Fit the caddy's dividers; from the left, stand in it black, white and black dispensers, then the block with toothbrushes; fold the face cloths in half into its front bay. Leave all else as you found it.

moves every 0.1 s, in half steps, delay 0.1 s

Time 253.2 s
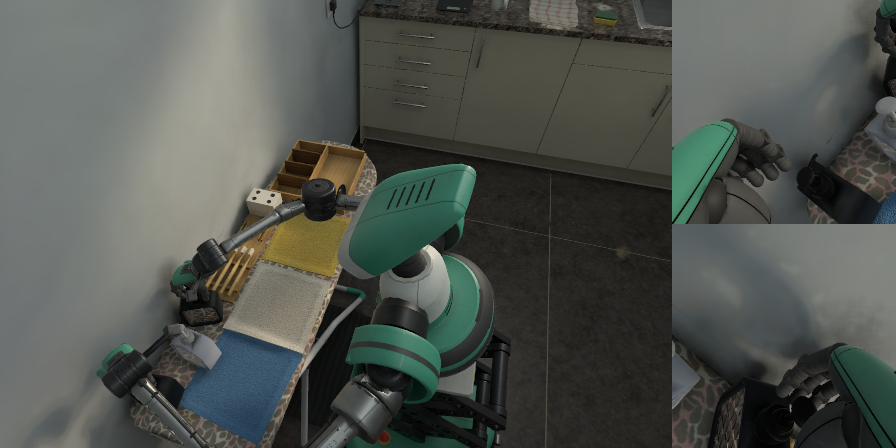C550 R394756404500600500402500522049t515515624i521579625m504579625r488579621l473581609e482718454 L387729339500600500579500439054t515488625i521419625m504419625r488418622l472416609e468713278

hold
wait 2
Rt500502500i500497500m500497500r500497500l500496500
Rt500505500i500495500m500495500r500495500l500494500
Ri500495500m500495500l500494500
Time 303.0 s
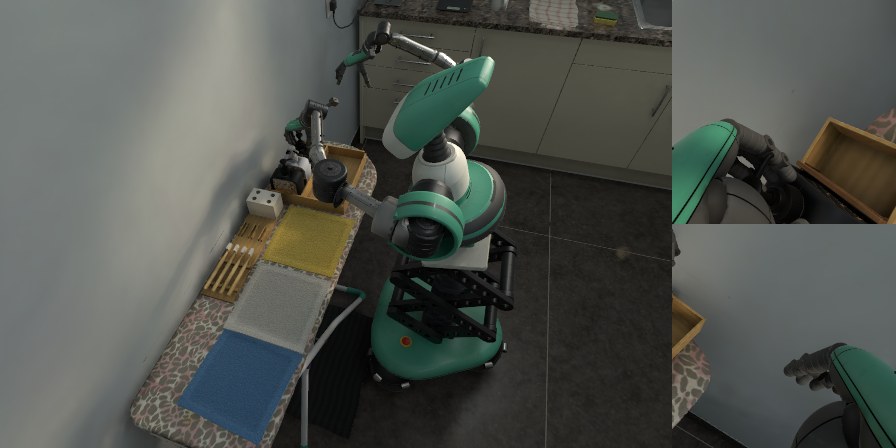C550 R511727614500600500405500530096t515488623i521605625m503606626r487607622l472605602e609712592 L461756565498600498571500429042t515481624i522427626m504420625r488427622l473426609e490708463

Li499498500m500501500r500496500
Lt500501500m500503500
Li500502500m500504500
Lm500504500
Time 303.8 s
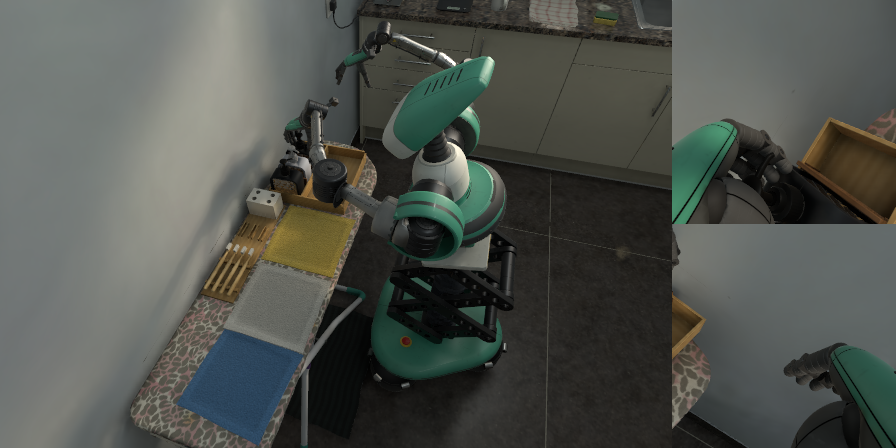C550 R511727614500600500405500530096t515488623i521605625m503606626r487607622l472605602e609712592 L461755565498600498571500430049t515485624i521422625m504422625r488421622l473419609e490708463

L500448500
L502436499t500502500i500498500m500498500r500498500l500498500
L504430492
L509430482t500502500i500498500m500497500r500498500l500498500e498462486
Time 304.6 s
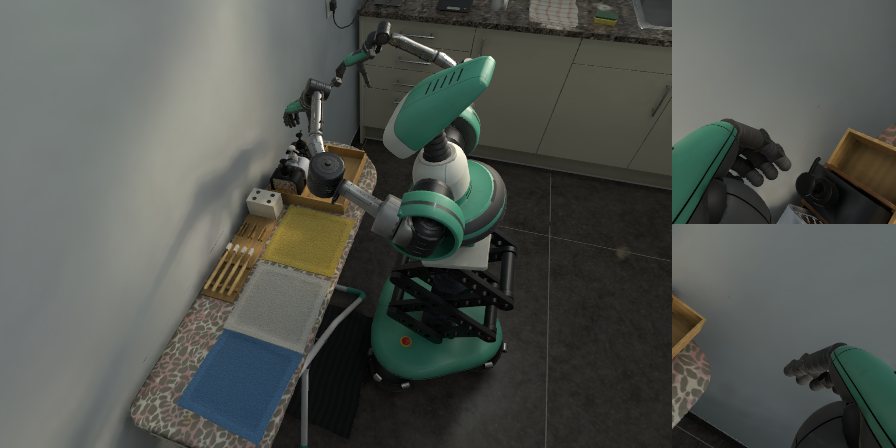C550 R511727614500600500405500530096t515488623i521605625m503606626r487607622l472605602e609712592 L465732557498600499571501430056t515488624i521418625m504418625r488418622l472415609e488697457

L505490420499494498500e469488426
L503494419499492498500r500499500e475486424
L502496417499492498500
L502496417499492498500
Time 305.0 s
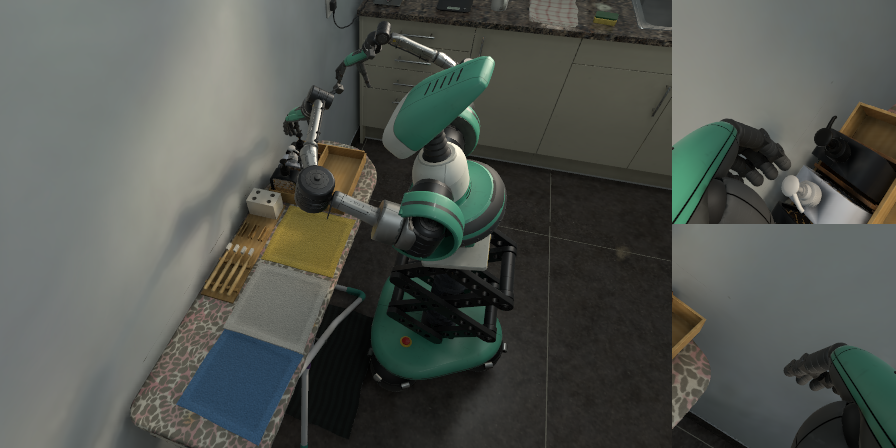C550 R511727614500600500405500530096t515488623i521605625m503606626r487607622l472605602e609712592 L466730538498600499575501434056t515489624i521418625m504418625r488417622l472415609e480694437

L502494417499494498500
L504496417497494499500t500501500i500499500m500499500
L504496417497492499500
L502496417499492498500e498500425
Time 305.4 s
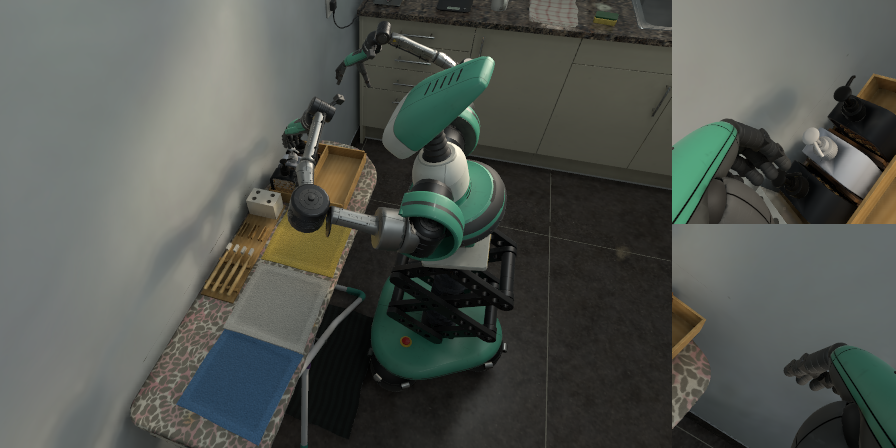C550 R511727614500600500405500530096t515488623i521605625m503606626r487607622l472605602e609712592 L467729523499600499577501437057t515489624i521417625m504417625r488417622l472415609e478695425

L502496417499494498500e503498421
L502496417499494498500l500499500
L502494417500492500500
L504498417499492498500
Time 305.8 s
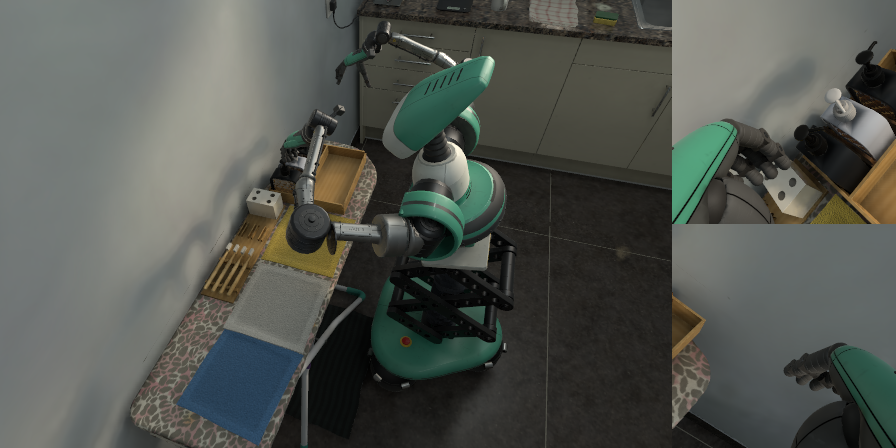C550 R511727614500600500405500530096t515488623i521605625m503606626r487607622l472605602e609712592 L467728504499600500581501441058t515490624i521417625m504417625r488417622l472414609e479695405

L503496419499492498500
L503496419497492499500t500501500i500499500m500499500r500499500
L502494417497494499500e528504425
L502494417500494500500
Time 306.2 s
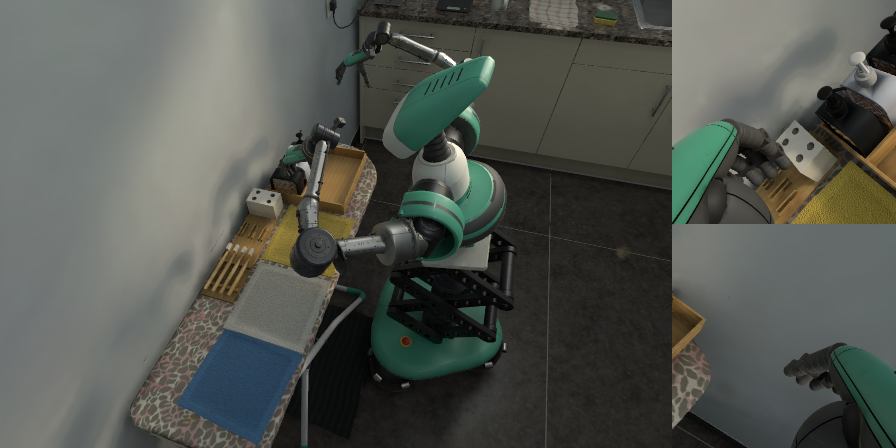C550 R511727614500600500405500530096t515488623i521605625m503606626r487607622l472605602e609712592 L468727489499600500584500445058t515490624i521416625m504417625r488416622l472414609e482697394

L502496417500492500500
L503494419499492498500
L505494418499494498500
L503494419499494498500
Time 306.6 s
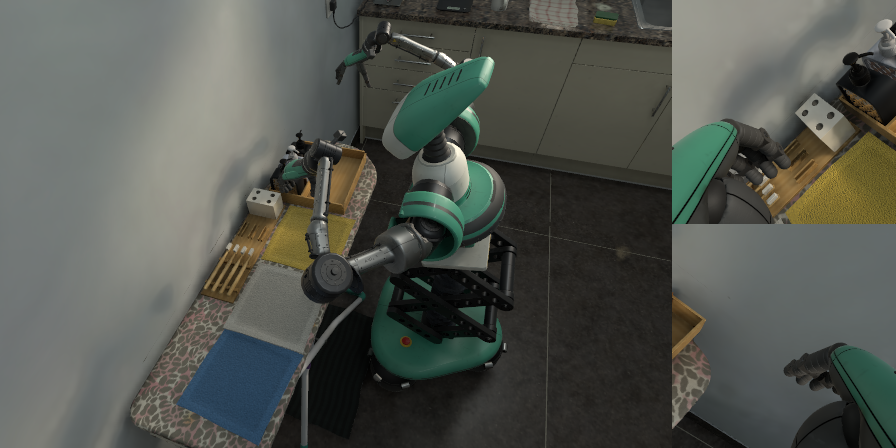C550 R511727614500600500405500530096t515488623i521605625m503606626r487607622l472605602e609712592 L468726472499600500587501450059t515490624i521416625m504416625r488416622l472414609e489700378

L503496419499492498500
L500498418499492498500
L496500419500492500500
L494500420498490501500
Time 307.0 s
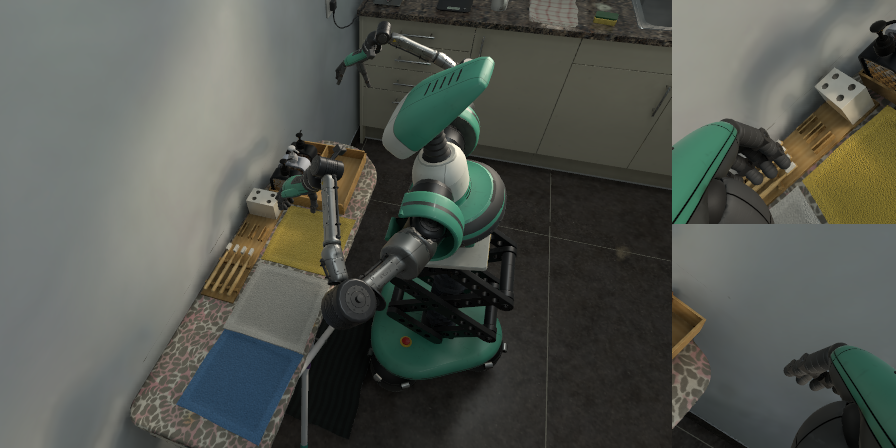C550 R511727614500600500405500530096t515488623i521605625m503606626r487607622l472605602e609712592 L468726453500600501589500455059t515490624i521416625m504416625r488416622l472414609e504705361

L492500418498488501500
L490502419499490498500
L490502419499490498500
L490502419498490501500
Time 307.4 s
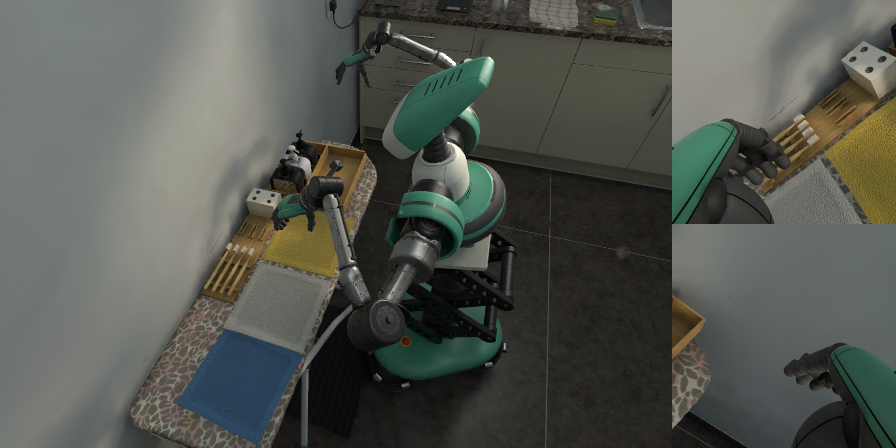C550 R511727614500600500405500530096t515488623i521605625m503606626r487607622l472605602e609712592 L467726438500600501592500461059t515490624i521416625m504416625r488416622l472414609e515709354

L492502425498490501500
L494502430500490500500
L494500445500492500500
L495500460500494500500e527514491
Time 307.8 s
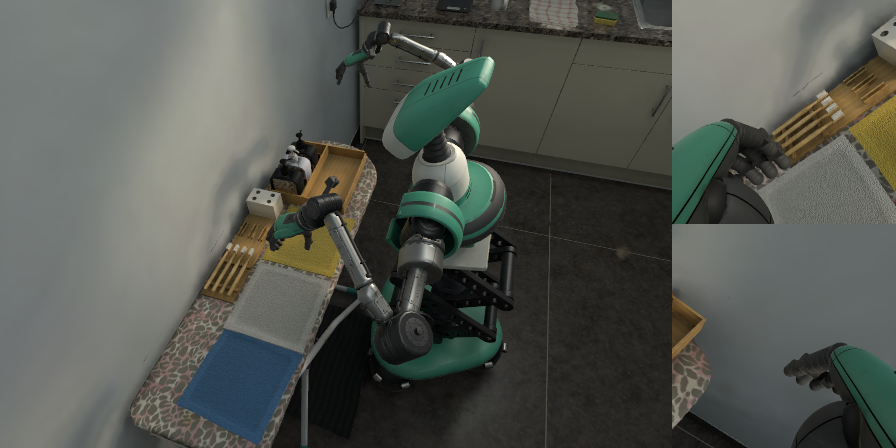C550 R511727614500600500405500530096t515488623i521605625m503606626r487607622l472605602e609712592 L465727422500600501595500468059t515490624i521416625m504416625r488416622l472414609e529712348

L497500478
hold
hold
hold
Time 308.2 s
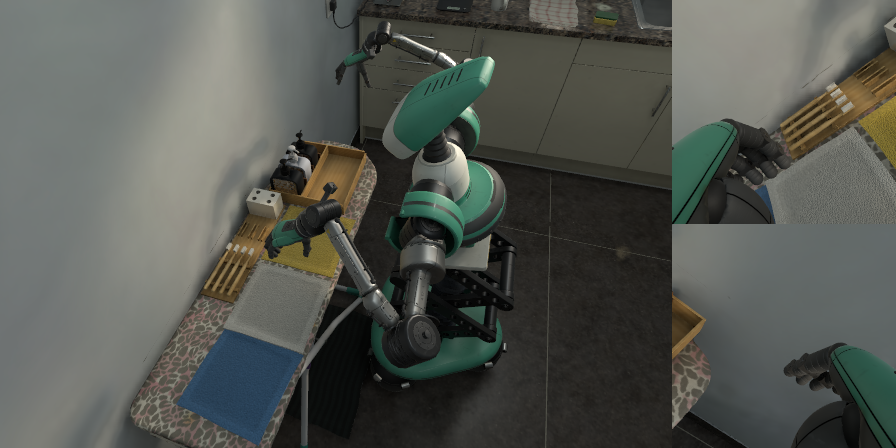C550 R511727614500600500405500530096t515488623i521605625m503606626r487607622l472605602e609712592 L465727418500600501595500470059t515490624i521416625m504416625r488416622l472414609e533714347

hold
Rt500497499i500505498m501502499
Rt499489495i500514493m500509495r500505497l500502499
Rt499482489i500520487m500517489r500511493l499507495
Rt503480486i500520485m500518487r500520486l499513489
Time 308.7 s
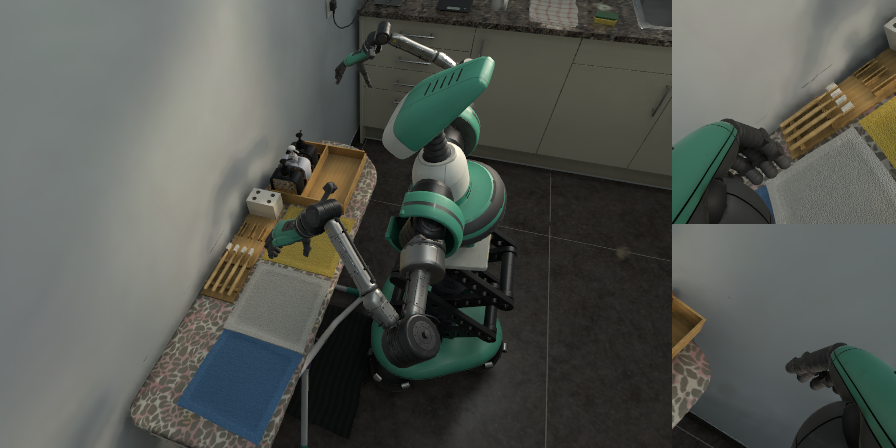C550 R511727614500600500405500530096t514481620i521612622m504611623r487609620l472606601e609712592 L465727418500600500595500470059t515490624i521416625m504416625r488416622l472414609e533714347

Rt503486488i500513489m500512491r501515489l498515486
Rt502492493i500507493m500509493l499512489
Rt497497497i500503497m500505496r500506494
Rt498499499l499504496
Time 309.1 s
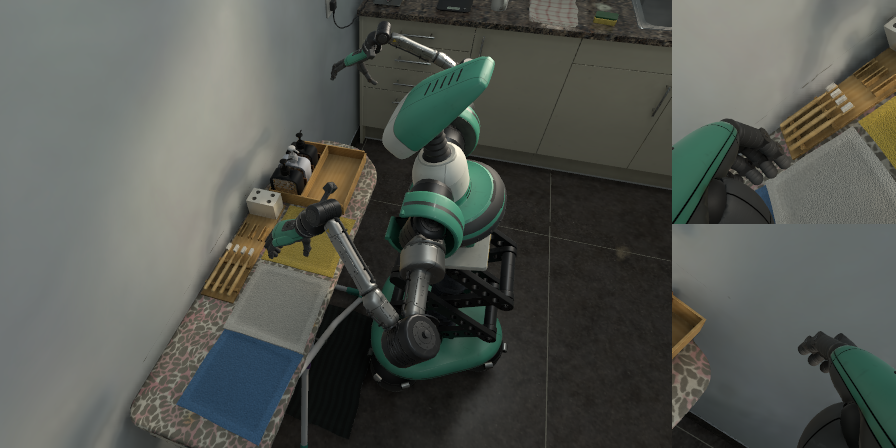C550 R511727614500600500405500530096t517464607i521629608m504628610r488626608l471620590e609712592 L465727418500600500595500470059t515490624i521416625m504416625r488416622l472414609e533714347

R499500498r500503497l499504495
R494500487
R486500471i500499501m500499500r500499501l500502498
R479498454501500502500t500501501
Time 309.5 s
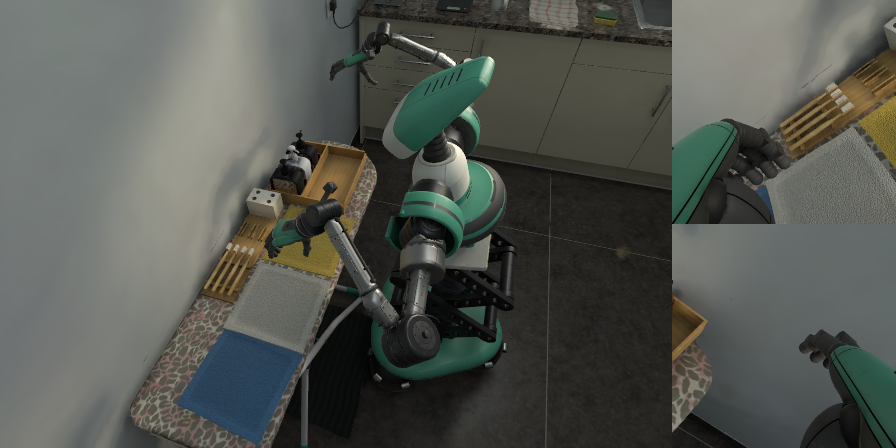C550 R510727612500600500405500530096t515464607i521630607m504630609r488630604l470623586e609712593 L465727418500600500595500470059t515490624i521416625m504416625r488416622l472414609e533714347

R474498441t500502502i500498502m500498502r500499502l500499500
R472500434501500502500t500503502i500498501m500499501l500500501
R468500428501500504500i500498502m500499502r500499501l500499501
R465500427t500503502i500497502m500499500r500498501
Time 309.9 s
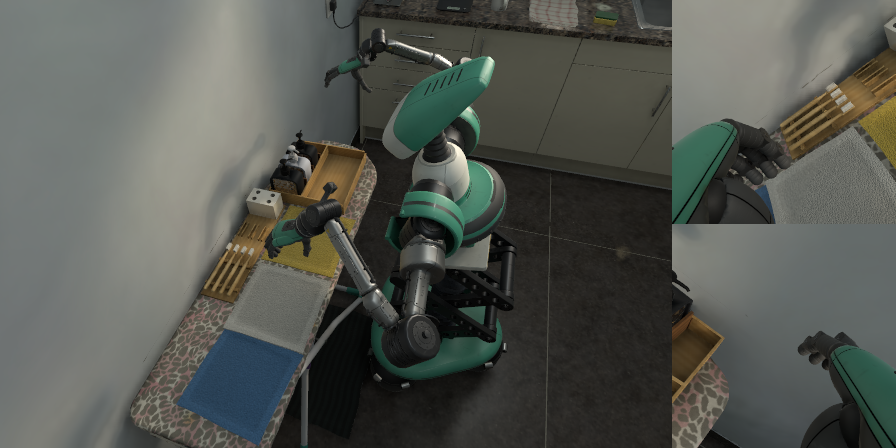C550 R503727598498600501405498530096t515466609i521627609m504628610r488629606l470623585e605712594 L465727418500600500595500470059t515490624i521416625m504416625r488416622l472414609e533714347

R467500425501500502500t500506505i500496503m500498501r500498502l501499502
R467500425501500502500t501500500i500499501m500499500
R467498425501500504500t500504503i500497502m500498502r500498502l501499502
R467500427t500498499i500501500
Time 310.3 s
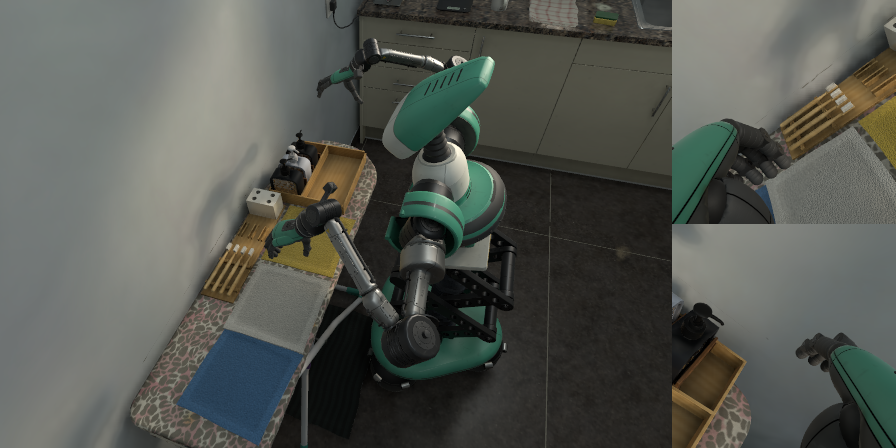C550 R497727584497600501405496530096t515469611i521625611m504627611r488627608l470622587e599711596 L465727418500600500595500470059t515490624i521416625m504416625r488416622l472414609e533714347

R465500427501500502500t500502501i500498501m501500500r500498502l501498502e446492507
R465500427501500504500t500508505i500494503m500498501e443486506
R467498425t500501501i500499501m500501500r500498501e442486504 Le499504503
R467500425t500503502i500498501m500498501l500501499
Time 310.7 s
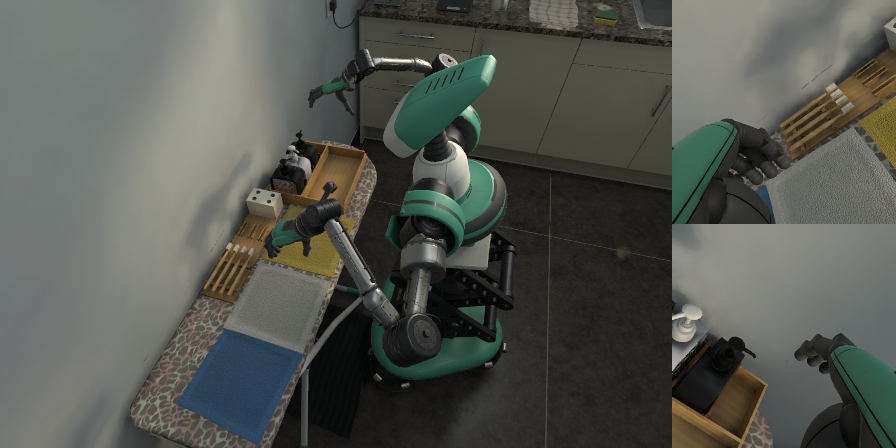C550 R489727569494600502405494530096t515474614i521621614m504625612r488625610l471619591e588709597 L465727418500600500595500470059t515490624i521416625m504416625r488416622l472414609e533713347

R465500427501500502500t500495497i500501500m500499501r500498501l500501500
R465498427499500504500t500499499m500499500
R467500427499500504500t500506503i500497502m500498501r500499502l500499501
R463500428501500504500t500501501i500501500m500499501
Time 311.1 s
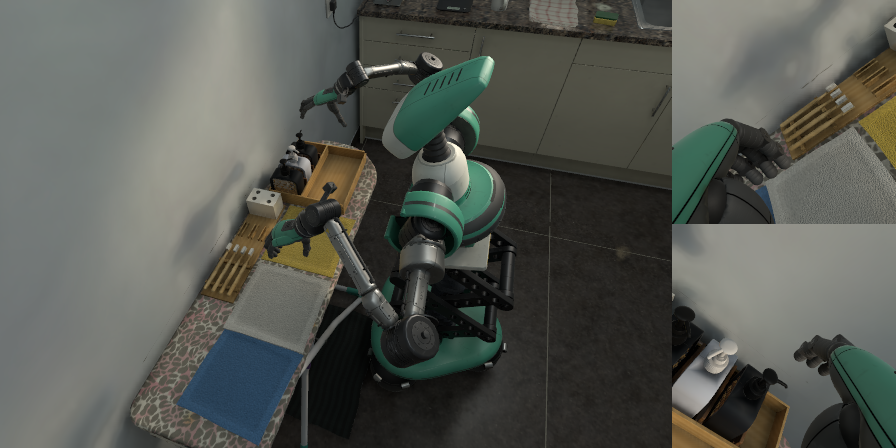C550 R481727552492600502405492530096t515473614i521621614m504624613r488623611l471619591e570707596 L465727418500600500595500470059t515490624i521416625m504416625r488416622l472414609e532714347

R458502432501500504500t500503502i500498501r500499501e424484479
R453504433502500506500t500495498i500501500m500500501e427484476
R451506436502500506500t500499499i500498501r499499500
R451506436502500506500t500507503i500495503m500497501
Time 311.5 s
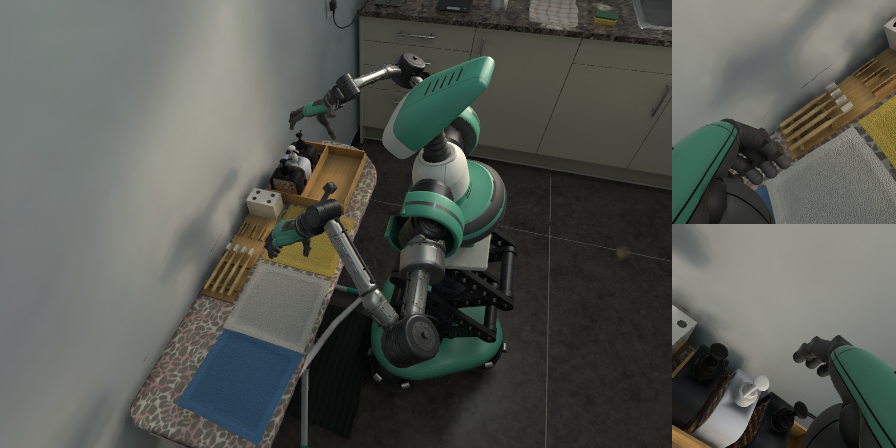C550 R471728538489599504405489530096t515473614i521620615m504623614r488622612l471618591e554704591 L465727418500600500595500470059t515490624i521416625m504416625r488416622l472414609e532714347

R451506436500500506500t500501500i501500500m500499501r500499501l500499501
R451504436500500506500t500503502i500499501m500498501
R451504436502502506500t500497499i500502499m500499502
R451504436503502508500t500500501i500499500m500500499
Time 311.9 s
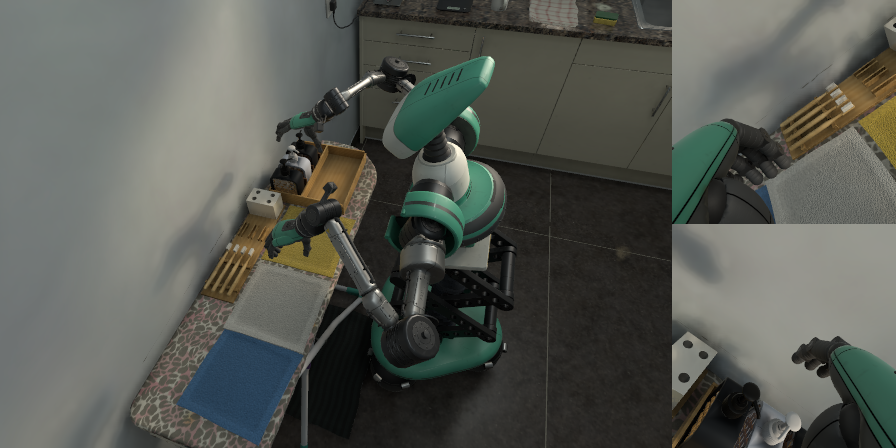C550 R462729526486599504406486531096t515476616i521618616m504621615r488621613l471617592e543703585 L465727418500600500595500470059t515490624i521416625m504416625r488416622l472414609e532714347

R451506436503500508500t500504502i500497501m500499500r500499500
R451506436500500506500t500499499i500501500m500499501
R453508440500500506500
R456522451502500506500
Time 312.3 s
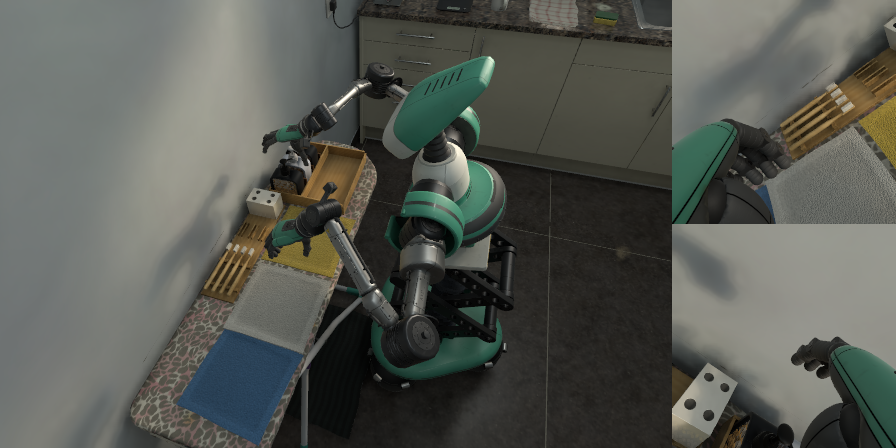C550 R451730513483598506407482531096t515477617i521618616m504620616r488620613l471617592e530702575 L465727418500600500595500470059t515490624i521416625m504416625r488416622l472414609e532714347

R459538465502500506500m500499501
R463556483500500506500
R465568495500500506500
R466572501
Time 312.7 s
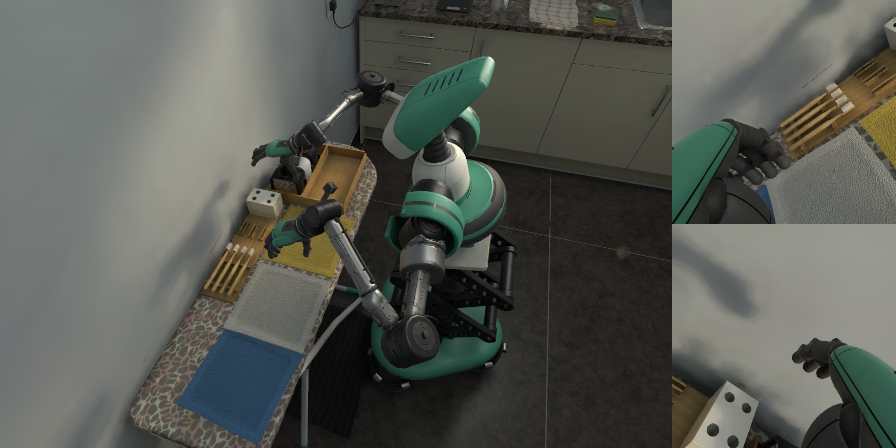C550 R443739506479598507408478531096t515475615i521619616m504619617r488620613l471617592e523704567 L465727418500600500595500470059t515490624i521416625m504416625r488416622l472414609e532714347

R468572498501500504500
R468574498502500506500
R468574500
R473570502
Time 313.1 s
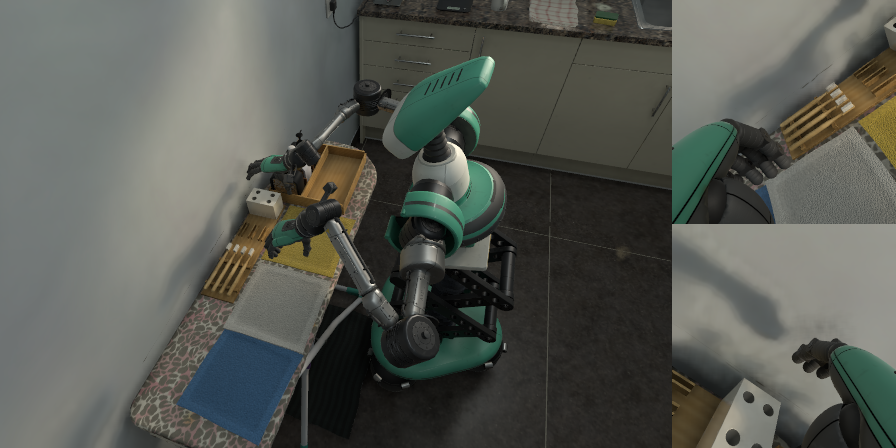C550 R436755506477597508408475531096t515475615i521619616m504619617r488620613l471617592e521711565 L465727418500600500595500470059t515490624i521416625m504416625r488416622l472414609e532714347

R480564504499500503500
R486552502
R491540503
R494520502
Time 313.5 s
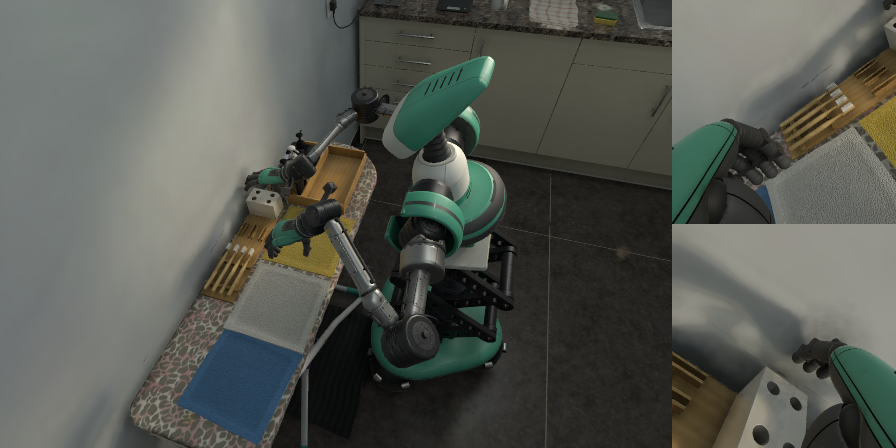C550 R431767507476597508408474531096t515475615i521619616m504619617r488620613l471617592e519717562 L465727418500600500595500470059t515490624i521416625m504416625r488416622l472414609e532714347

R498506501
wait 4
R501500502
hold
hold
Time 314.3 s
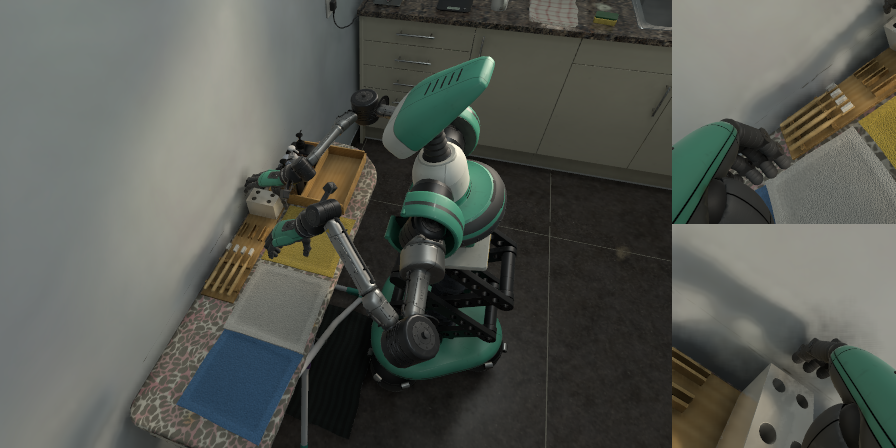C550 R431769507475597508408474531096t515475615i521619616m504619617r488620613l471617592e519719562 L465727418500600500595500470059t515490624i521416625m504416625r488416622l472414609e532714347

hold
R500506500
R500512500
R500516500
R500516500
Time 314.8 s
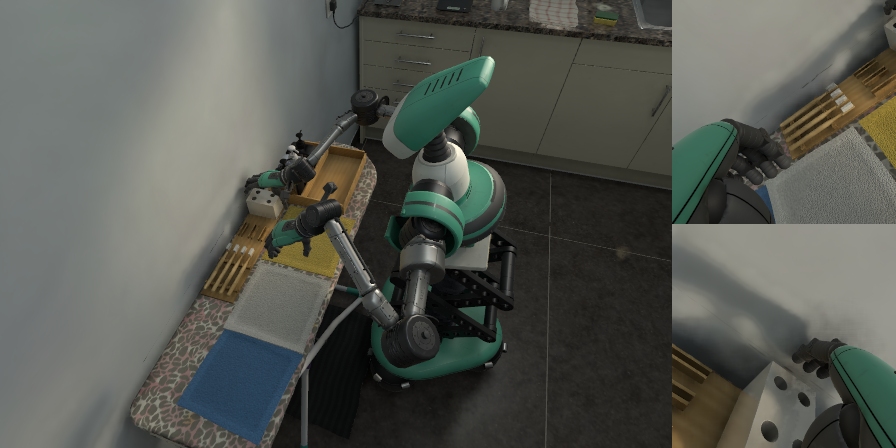C550 R431771507475597508408474531096t515475615i521619616m504619617r488620613l471617592e519719562 L465727418500600500595500470059t515490624i521416625m504416625r488416622l472414609e532714347

R501516502
R501516502
R500516500
R500516500
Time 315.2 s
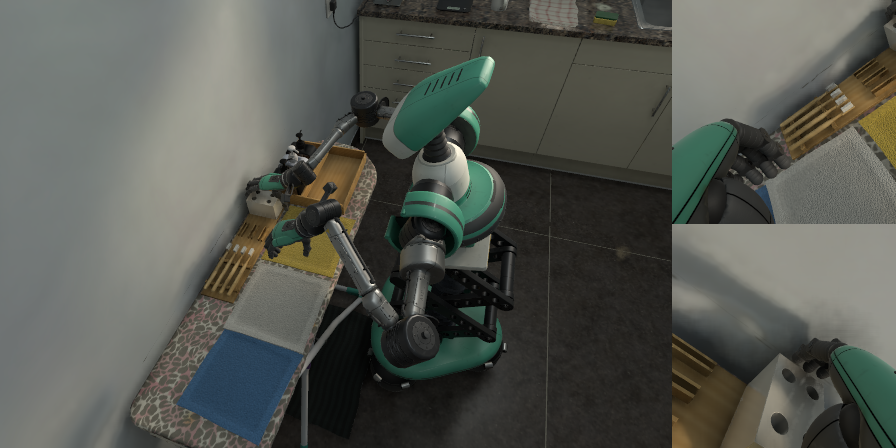C550 R431774508475597508408474531096t515475615i521620616m504620617r488620613l471617592e519721562 L465727418500600500595500470059t515490624i521416625m504416625r488416622l472414609e532714347

R502512499
R502508499i500498501
Ri500497501m500498501
Ri500496502r500499501
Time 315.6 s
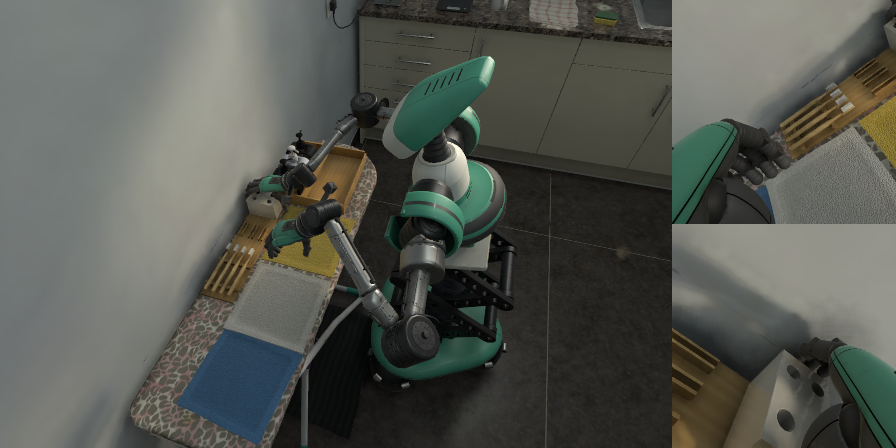C550 R431776508475596508409474531096t515475615i521621615m504621617r488621613l471617592e519722562 L465727418500600500595500470059t515490624i521416625m504416625r488416622l472414609e532714347

Ri500497501r499500500l500498502
R504498499497500492500t500504502i500496502m500498500r500499500l501494505
R506492498496500489500t500509505i500493504m500496501r500498501
R506488498495500485500t500517506i499489505m500494501
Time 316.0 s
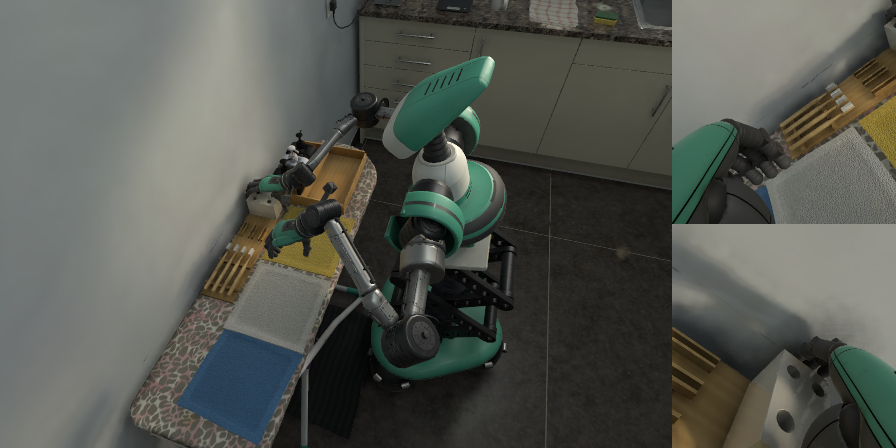C550 R431775508478597507408476531096t515476616i521621615m504620617r487621613l472613596e519721562 L465727418500600500595500470059t515490624i521416625m504416625r488416622l472414609e532714347

R504488499495500485500t500517506i499489505m500494502
R504488499495500485500t500516504i500489504m500495501r500498501
R504490499498500486500t500508502m500498501r500498501
R504490499498500486500t501506501i500493502m500499500r500498501
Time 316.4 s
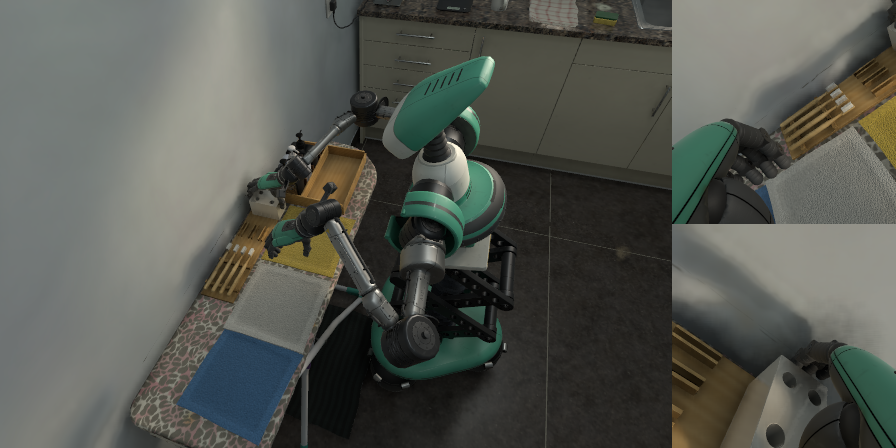C550 R432773507489599504406488532096t515495623i521612619m504613619r488618614l472611597e518719561 L465727418500600500595500470059t515490624i521416625m504416625r488416622l472414609e532714347

R504488499496500487500t501509502i499492503m500498501r500498501
R504488499496500489500t500510502i499489505m500495503l500499501
R502488499497500491500t500512502l500497502
R502490499497500491500i500489504m500495502l500496503
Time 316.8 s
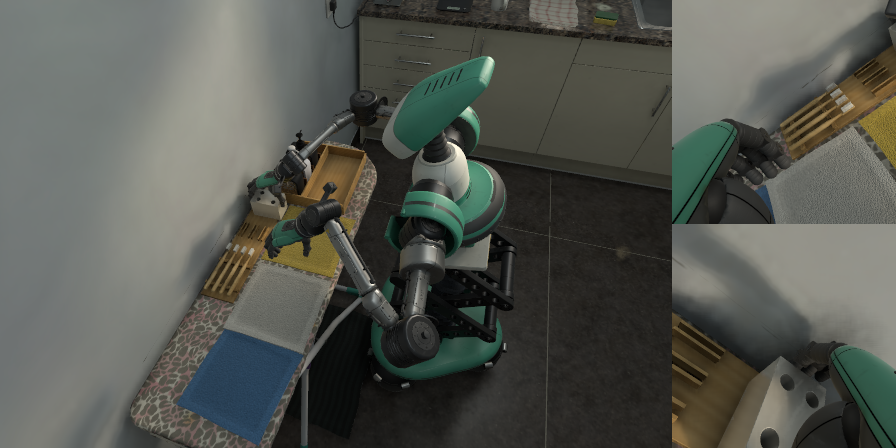C550 R433771507496600502405496532096t515496623i521611620m504612620r488616615l472611598e518718560 L465727418500600500595500470059t515490624i521416625m504416625r488416622l472414609e532714347

R502492499497500492500t500507501i500491504m500497502l500496503
Rt500502500i500494502m500499501r500501500l500497502
Rt500498499i500497501m500500501
Rt500495499i500499501m500501500
